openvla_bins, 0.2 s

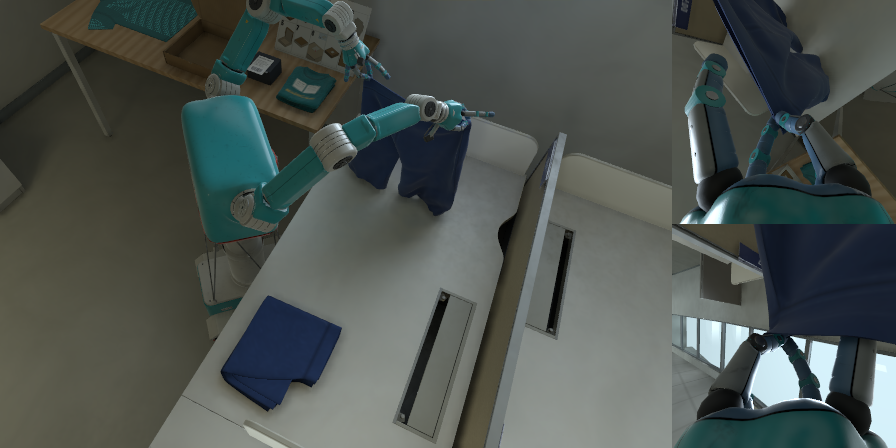R 398 -316 1340, 78 1 62, 1 -100 0, 0, tips 0 -3 123, 76 0 122, 0 5 121, -83 0 119. L 100 -465 1413, 45 59 68, -46 80 -39, 0, tips 0 -4 121, 76 0 121, 0 -11 127, -85 0 118. Base. Camera 1392, 7 -55 -84

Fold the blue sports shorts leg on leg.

118 150 134 116 120 128 0 128 128 128 128 128 128 128 128 128 128 128 128 119 149 134 123 123 133 0 128 128 128 128 128 128 128 128 128 128 128 128 128 128 128
